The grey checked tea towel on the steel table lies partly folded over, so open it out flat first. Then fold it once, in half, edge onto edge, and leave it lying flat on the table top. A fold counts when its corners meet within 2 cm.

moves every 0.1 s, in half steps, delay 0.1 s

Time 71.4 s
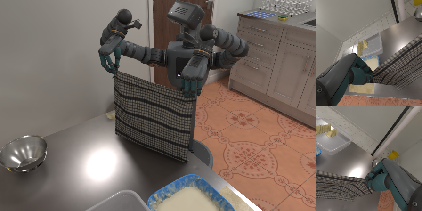C533 R455613490511598486431497428000t514539625i519551626m504550626r488547622l472550609e436607560 L527617451499600499553501585000t513457624i517445627m504448626r487453622l472451609e590597510

R518508538494486494500 L522508536
R516508534496488495500 L521506530
R515506532496490495500 L517506528501500498500
R511506527498490496500 L515506524
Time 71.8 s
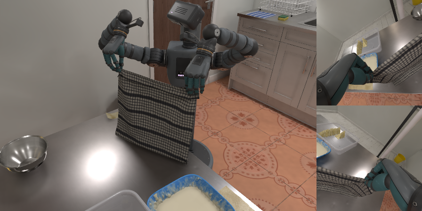C533 R459614497516597483438496422000t514539625i519551626m504550626r488547622l472550609e433611566 L530619458499600499553502585000t513457624i517445627m504448626r487453622l472451609e598597511

R509504523499492497500 L513504520
R506502516 L508502513
hold
R499500504500500500500 L503498502
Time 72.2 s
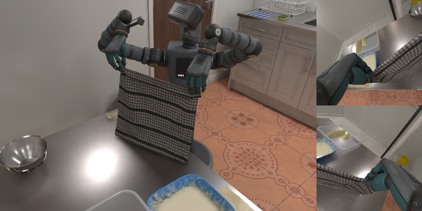C533 R461615500519597482442496419000t514539625i519551626m504550626r488547622l472550609e432613567 L532620461499600499554501584000t513457624i517445627m504448626r487453622l472451609e601597511

L503498502
hold
hold
hold
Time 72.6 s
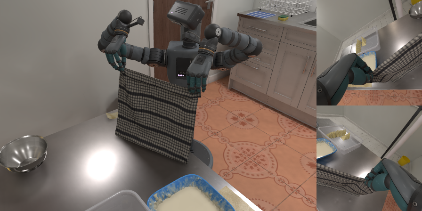C533 R460615500519596482442496419000t514539625i519551626m504550626r488547622l472550609e432613568 L532620461499600499554501584000t513457624i517445627m504448626r487453622l472451609e601597511

hold
hold
hold
hold
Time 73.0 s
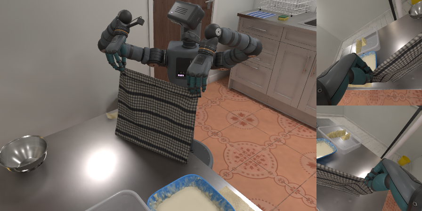C533 R460615500519596482442496419000t514539625i519551626m504550626r488547622l472550609e432613568 L532620461499600499554501584000t513457624i517445627m504448626r487453622l472451609e601597511

hold
hold
hold
hold
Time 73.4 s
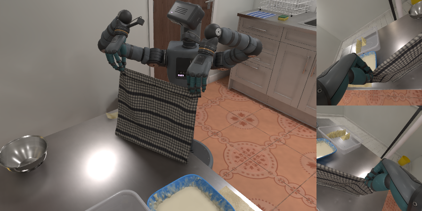C533 R460615500519596482442496419000t514539625i519551626m504550626r488547622l472550609e432613568 L532620461499600499554501584000t513457624i517445627m504448626r487453622l472451609e601597511

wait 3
Le493514488
Le493526481
Le492528480
Le489524483
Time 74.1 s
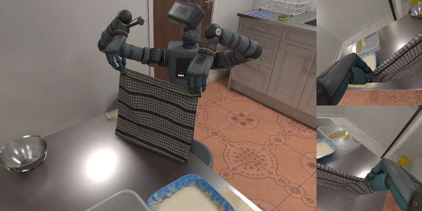C533 R460615500519596482442496419000t514539625i519551626m504550626r488547622l472550609e432613568 L532620461499600499554501584000t513457624i517445627m504448626r487453622l472451609e600601509

R502500508502496501500 L508498510500498500500
R504498512502492501500 L511498519500496500500
R505494518502488501500 L516494530500494500500
R506490521502484504500 L516490537500492500500
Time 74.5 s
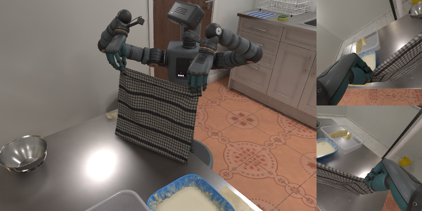C533 R461614502520597483446496416000t514539625i519551626m504550626r488547622l472550609e432614568 L534619464499600500552501586000t513457624i517445627m504448626r487453622l472451609e602603508

R499480523499482504500e498498513 L512474544500490500500
R488466526494478506500 L502458547498488499500
R468456522492480509500 L485446552498486499500
R450454515492484509500 L467442553500484500500
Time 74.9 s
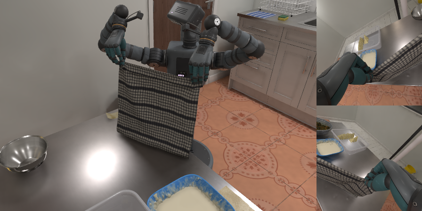C533 R458608506517597482460491409000t514539625i519551626m504550626r488547622l472550609e431613571 L533611474499600499544502590000t513457624i517445627m504448626r487453622l472451609e602597512

R435460507492488509500 L452450555500482500500
R427470502492494512500 L443460558499480502500
R423474500494496513500 L439466560499478502500
R423474500497496512500 L439468560499476502500e429458542
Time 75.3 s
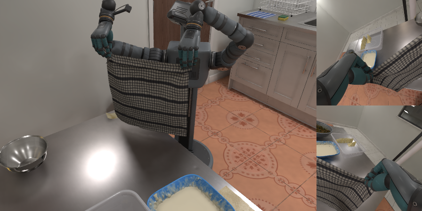C533 R444601506512597478466483408000t514539625i519551626m504550626r488547622l472550609e431614572 L523603484498600499533502594000t513457624i517445627m504448626r487453622l472451609e592590516

R426476496497496512500 L440472561501478506500e435458551
R431480493499498512500 L439476563502482511500e441470545
R439488486504498512500 L441484560504484519500e456484531
R444494482507498512500 L444492559504488527500
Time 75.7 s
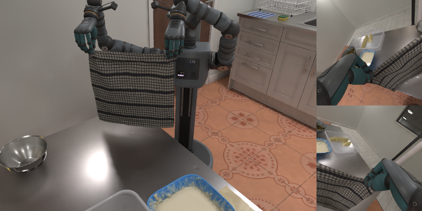C533 R426596504504598478470481407000t514539625i519551626m504550626r488547622l472550609e433611570 L507597499490599500518502598000t513457624i517445627m504448626r487453622l472451609e577581526

R448496480508498513500 L444494559503490531500
R450496481508498513500 L444496559503490531500
R450496481507498512500 L444496559505490529500
R450496481507498512500 L445496557505490529500
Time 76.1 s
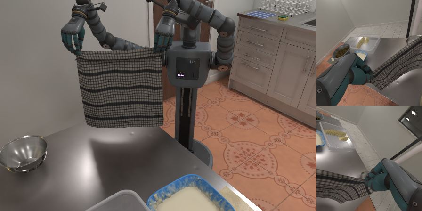C533 R413596499496599485473484405000t514539625i519551626m504550626r488547622l472550609e436605564 L493596510468595501510502599000t513457624i517445627m504448626r487453622l472451609e573580529

R456496483506496513500 L449496555507492529500
R466496487503494514500 L454498551510494528500
R475498491498492513500 L460500546516496527500
R483498493494490513500 L465502542520498525500
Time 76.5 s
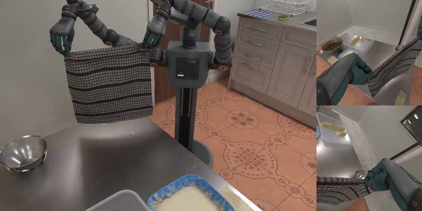C533 R405595496488598487479485403000t514539625i519551626m504550626r488547622l472550609e441600559 L481596521449586506505496600000t514457624i517445627m504448626r487453622l472451609e569580531

R488498497492488512500 L468502541522500524500
R491500496492488512500 L467502543522500524500
R491500496494488513500 L469502540521500523500
R491500496495490511500 L470504538519500522500
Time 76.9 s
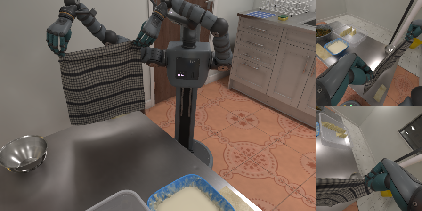C533 R401595494481596481490479403000t514539625i519551626m504550626r488547622l472550609e439602560 L473596530434573519506481598000t514457624i517445627m504448627r487453622l472451609e567581530

R492500494494492508500 L474504536517500521500
R492500497494492508500 L477502531514500519500
R494498498497492508500 L480502527513502516500
R496498499497492508500 L483502525511502512500
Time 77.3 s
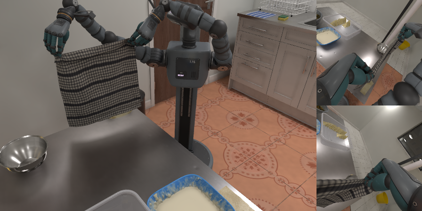C533 R398595493476594477497475403000t514539625i519551626m504550626r488547622l472550609e439603560 L466596537425560526510471595000t514457624i517445627m504448627r487453622l472451609e565583528

R498498499497494505500 L490502519508500510500
R497500501498496503500 L493500517506500509500
R500500500498498503500 L496500514506500506500e488512490
Le486516488
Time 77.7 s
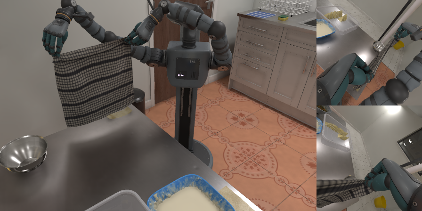C533 R398595492474593474502474404000t514539625i519551626m504550626r488547622l472550609e439603560 L464596540421554529511466593000t514457624i517444627m504448627r487453622l472451609e564584527

L501502506502502501500
L504500505
hold
hold
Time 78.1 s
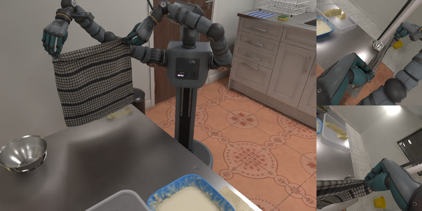C533 R397595492474593474502474404000t514539625i519551626m504550626r488547622l472550609e439603560 L463596540421553530512465593000t514457624i517444627m504448627r487453622l472451609e563585526

hold
hold
hold
hold
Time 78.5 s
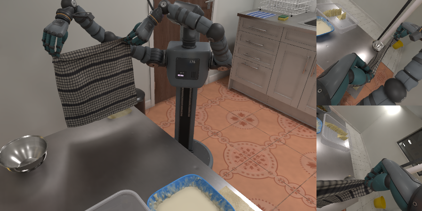C533 R397595492474593474502474404000t514539625i519551626m504550626r488547622l472550609e439603560 L463596540421553530512465593000t514457624i517444627m504448627r487453622l472451609e563585526

hold
hold
hold
hold
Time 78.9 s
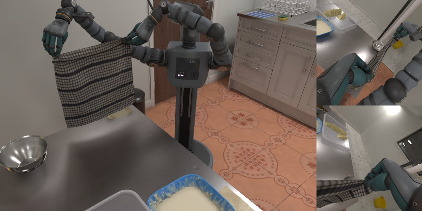C533 R397595492474593474502474404000t514539625i519551626m504550626r488547622l472550609e439603560 L463596540421553530512465593000t514457624i517444627m504448627r487453622l472451609e563585526

hold
hold
hold
hold
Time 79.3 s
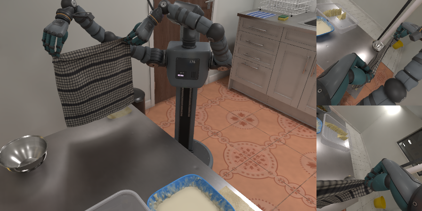C533 R397595492474593474502474404000t514539625i519551626m504550626r488547622l472550609e439603560 L463596540421553530512465593000t514457624i517444627m504448627r487453622l472451609e563585526

hold
hold
hold
hold
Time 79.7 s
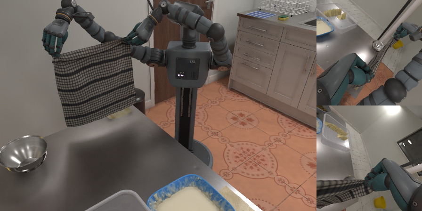C533 R397595492474593474502474404000t514539625i519551626m504550626r488547622l472550609e439603560 L463596540421553530512465593000t514457624i517444627m504448627r487453622l472451609e563586526

hold
hold
R504514501503498499500 L506516506502500497500e491510492
R506528499508496496500 L507534507504498493500e485522483
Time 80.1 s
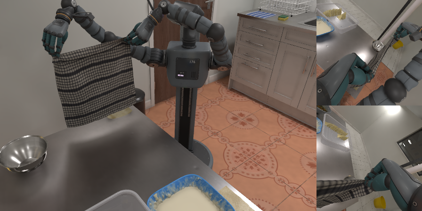C533 R398597492475593475502474403000t514539625i519551626m504550626r488547622l472550609e438604560 L463597540421554531512464593000t514457624i517444627m504448627r487453622l472451609e562586526

R505538496509494494500 L507546504503498492500
R506538494507494493500 L508548498501498491500
R512530489506496494500 L514538493501498488500e503502495
R520518480505496496500 L522526485497496486500e513488506
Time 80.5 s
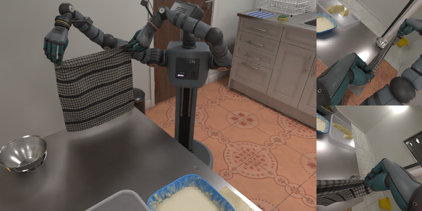C533 R399604491480596480505480402000t514539625i519551626m504550626r488547622l472550609e437607559 L464607539424558530507462592000t514457624i517444627m504448627r487453622l472451609e562589523

R529514471503496495500 L531518475494492484500e517480514
R533516464503498495500 L536516467490490482500e518478517
R535522461504496493500 L536520464492490480500e518476519
R536526459504496493500 L538524465493490478500e516476523
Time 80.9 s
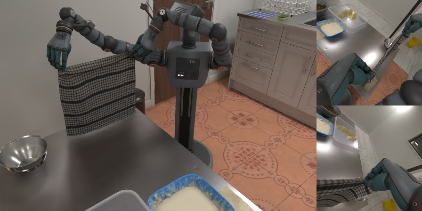C533 R405608483485597482507483402000t514539625i519551626m504550626r488547622l472550609e438607554 L471611531431569522496466594000t514457624i517445627m504448626r487453622l472451609e566584526

R535526461504496493500 L538524465493490478500e513480523
R536524464504496493500 L536524467493490481500e511484519
R532530466506496494500 L533526472495490482500e507488514
R529536471506496494500 L529530474497492483500e503496507
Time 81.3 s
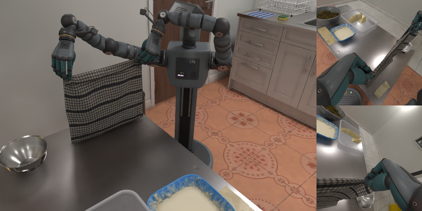C533 R412615475490599486510487401000t514539625i519551626m504550626r488547622l472550609e440609549 L478617524439578514485471595000t514457624i517445627m504448626r487453622l472451609e569580530

R524538478506496494500e504506483 L524532478499492487500
R518536483508496496500 L520532484501490491500
R513522492 L514520493
R508508498501500498500
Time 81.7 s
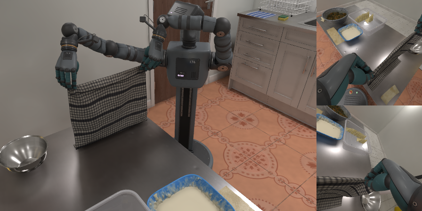C533 R416622471493599491512492401000t514539625i519551626m504550626r488547622l472550609e441611547 L481623519444582511478473594000t514457624i517445627m504448626r487453622l472451609e570581530

hold
L505500503
R503498502
hold
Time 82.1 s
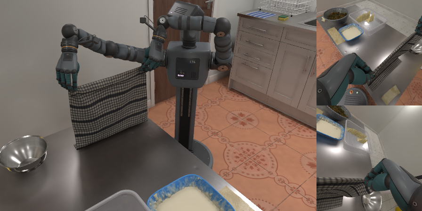C533 R416622471494599491512491401000t514539625i519551626m504550626r488547622l472550609e441611547 L481623519444582511478473594000t514457624i517445627m504448626r487453622l472451609e570581530

hold
hold
hold
hold
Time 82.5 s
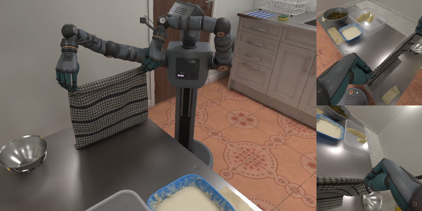C533 R416622471494599491512492401000t514539625i519551626m504550626r488547622l472550609e441611547 L481623519444582511478473594000t514457624i517445627m504448626r487453622l472451609e570581530

hold
hold
hold
hold
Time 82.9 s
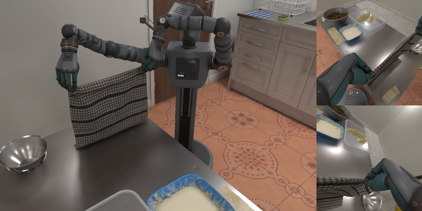C533 R416622471494599491512492401000t514539625i519551626m504550626r488547622l472550609e441611547 L481623519444582511478473594000t514457624i517445627m504448626r487453622l472451609e570581530

hold
hold
hold
hold
R506502499 L507502500501500498500
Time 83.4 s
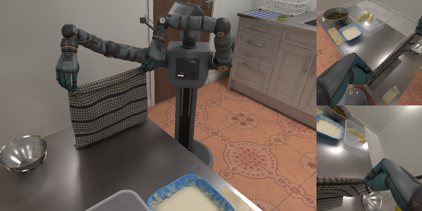C533 R416622471494599491512492401000t514539625i519551626m504550626r488547622l472550609e441611547 L481623519444582511478473594000t514457624i517445627m504448626r487453622l472451609e570581530

R515516488 L515516488500498493500
R526534472 L526534472499496487500
R536552457 L536550457498494482500
R544564445 L542562447498492477500
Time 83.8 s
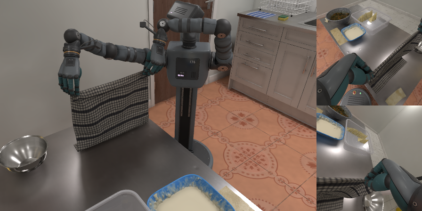C533 R420629465494599491512492401000t514539625i519551626m504550626r488547622l472550609e440615545 L486630513451586509473475593000t514457625i517445627m504449626r487453622l472451609e570582527

R546568442501500498500 L546566442499490476500e494540451
R547568443 L546568442498490474500e493552442
R547568443 L546568442498490474500e493558445
R546568444498500499500 L546568444498492474500e494562448
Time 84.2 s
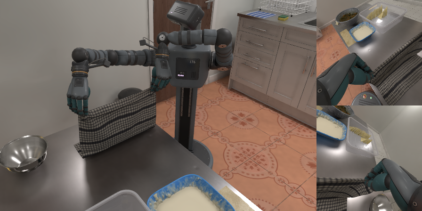C533 R429643453495600492512492401000t514539625i519551626m504550626r488547622l472550609e441619541 L494643501464593505464481591000t514457625i517445627m504449626r487453622l472451609e570589519

R545568443 L545566443497492476500e495564453
R545568443498500499500 L546568442497490476500e495562461
R546568444494502498500 L546570442495490475500e494562465
R547568447487504498500 L546570444493492478500e498564467
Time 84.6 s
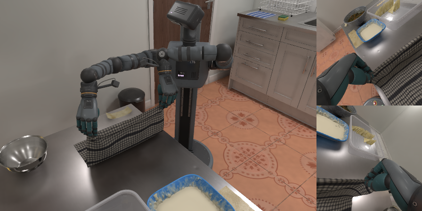C533 R439660438496599490511490401000t514539625i519551626m504550626r488547622l472550609e448627531 L505660486483598501454491588000t515457625i517445627m504449626r487453622l472451609e569605507

R545568450478506500500 L545570446490494479500e505574467
R545568450474508500500 L545570446487496480500e505580470
R545566450472508498500 L547570447486494481500
R545566450474508500500 L547570447486494481500
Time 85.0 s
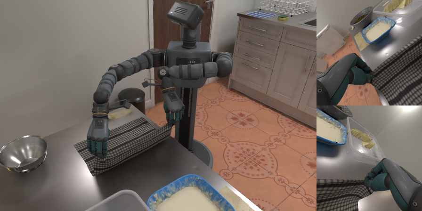C533 R449676425496596473506473404000t514539625i519551626m504550626r488547622l472550609e450637528 L514675474496600492450505586000t515457625i517445627m504449626r487453622l472451609e570620501

R541562453474508500500 L544566448488496482500
R539560456476508501500 L541562453489496483500
R535554461477508502500 L538556458490496486500
R531546468480508501500 L534550463490496486500e501546496
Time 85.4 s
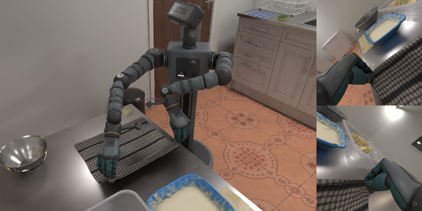C533 R457689414494590457500457410000t514539625i519551626m504550626r488547622l472550609e458646523 L522689462508598484448517584000t515457625i517445627m504449626r487453622l472451609e570627500

R519538482483508503500 L525542476t503476489e502542497
R513530494487508506500 L515532491e501530498
R509524501487508506500 L509526497e504530498
R507524504488508507500 L510528499e501526498
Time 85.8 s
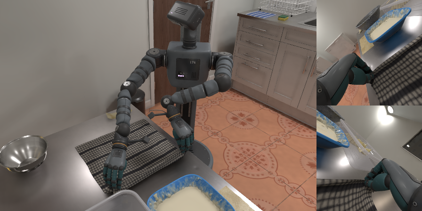C533 R461697410489585448497447415000t514539625i519551626m504550626r488547622l472550609e464655521 L525696458511598482448521583000t515458625i517445627m504449626r487453622l472451609e571634499

R504524505487510508500 L509528501
R498522506487512508500 L505526503
R494518508 L504524505
R494510508 L504522505e496526502
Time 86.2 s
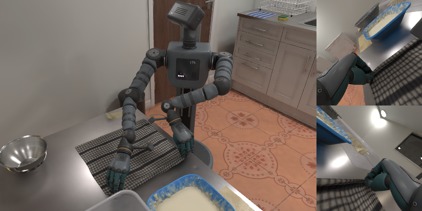C533 R461702410483580443495441419000t514539625i519551626m504550626r488547622l472550609e467663523 L526701458511598482448521583000t515458625i517445627m504449626r487453622l472451609e570637499

R496500507 L504514505
hold
R495494504
hold
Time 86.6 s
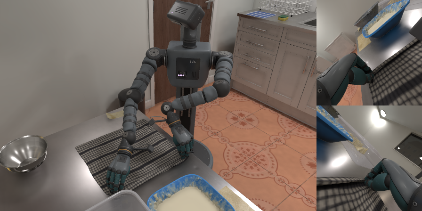C533 R461704410483580443495441419000t514539625i519551626m504550626r488547622l472550609e469665523 L525703458511598482448521583000t515458625i517445627m504449626r487453622l472451609e570640500

hold
R496492502500502500500t503525490i500486495m501494497r500501500 L506500502t503477490i503518493m500506496r500499500l500499500
R497492501t502511495i501499499m500505499r499509501l498509502 L507500500t502492496i503507497m500496499r499491501l498490502
R500490500t501488499i502518501m500519501r498527503l498522502 Lt499515500i503486500m500482500r499479502l498478502
R500490500t501476500i501528500m500524501r500528501l500529500 L506498499t497528500i499478499m500476501r500473501l500471500
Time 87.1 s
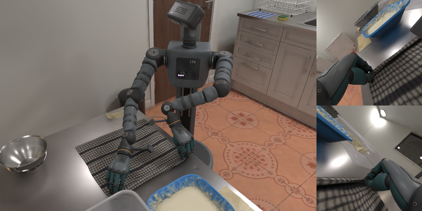C533 R461703410483580443494441419000t514538625i520551626m504554625r487552622l471554610e469664523 L526704458511598482448521583000t517458624i521445627m504448625r487447622l471445611e570640500

R502492501t501473500i501527498m500517500r501518499 L506498499t498530500i500479499m500482500r501482499
R506494502t500481500i500515498m500513499r502507498 L504498498t499518500i500486499m500486500l502490498
R505500503t500484500m500507499r500506498l502505499 L504500498t500510499r501493499l502495499
R503498502t501485500 L503496499
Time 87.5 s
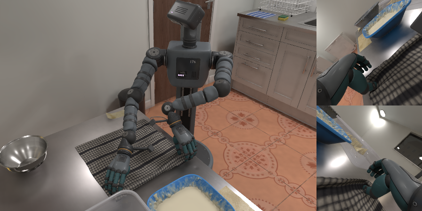C533 R461702409482580442494441420043t514521623i521579625m504578625r488577622l472581610e470663522 L527703457512598482448522583048t514485624i521421625m504422625r487424622l472420610e571640499

R497478508503498502500t501485500 L498478506502500501500t501505500
R490458515507494504500t502486500r500501500e456480512 L494458513t500502500
R482446524511486509500t501495500 L486448522503498502500t500498501
R479448532516480513500t500504501 L479450532505498503500
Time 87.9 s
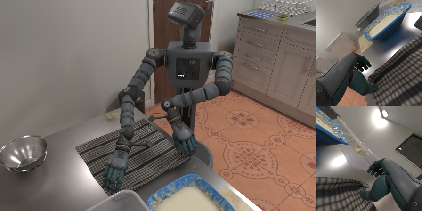C533 R459694411482582446501445417058t516507623i521579625m504579625r487580621l473582609e461658524 L525696460511598484447520583053t515489624i521421625m504420626r488420622l473418610e571636499

R476470537518480512500t499507501 L477470535507498504500t500497500e486502503
R476492537520480513500 L477490535507498504500e488524504
R475498534520478513500t500504500e480464508 L478500533507496504500
R475496534518478512500t500502500 L478500533507496504500
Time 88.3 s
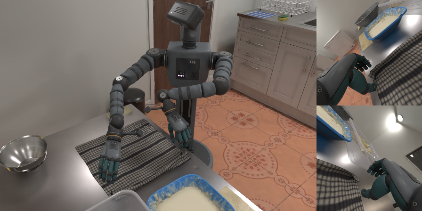C533 R452691418481587455520459411051t515513624i521579625m504580625r487580621l473582609e452647527 L519692467508599489445514582050t515486624i521421625m504420626r488420622l473418610e568638500

R477496535518478512500 L477500535507498504500
R477498535520478513500 L478500533507498504500
R478496533519476515500 L476498532507498504500
R480498534519476515500 L478498533507496504500
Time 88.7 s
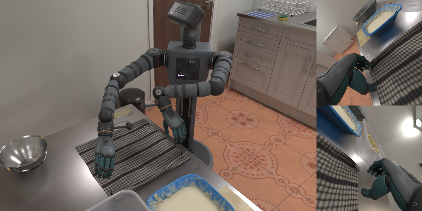C533 R446691425479591465538474411050t515514624i521579625m504580625r487580621l473582609e450645529 L513692474505600494443508582050t515486624i521421625m504420626r488420622l473418610e563639502

R478498533517478514500 L477500535504496505500
R475498534517478514500 L477502535504498505500
R474506536516480513500 L477510535505498503500
R477516535513484509500 L477518535505498503500
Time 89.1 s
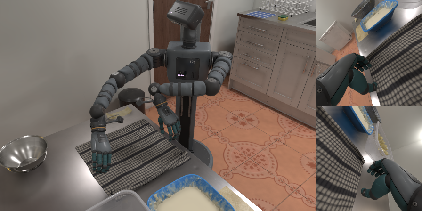C533 R439691433475593473554490417050t515514624i521579625m504580625r487580621l473582609e449644529 L507693482502600498441503581050t515486624i521421625m504420626r488420622l473418610e558641504

R479522532510492507500 L480522530
R485520523504496505500 L485520523502500501500
R493512514 L493512514502500501500
R500504507502500501500
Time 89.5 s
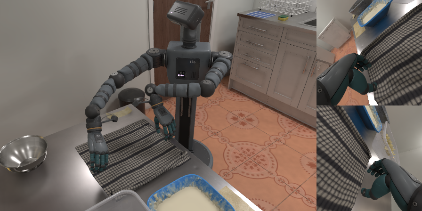C533 R435696437473593475559495419050t515514624i521579625m504580625r487580621l473582609e448645531 L503697487501600500441501581050t515486624i521421625m504420626r488420622l473418610e555644506

R504498505
hold
hold
R497498512498506499500t500503500i500498500m500497500r500497500l500498500 L496498509499512502500t500497500i500503500m500503500r500503500l500501500
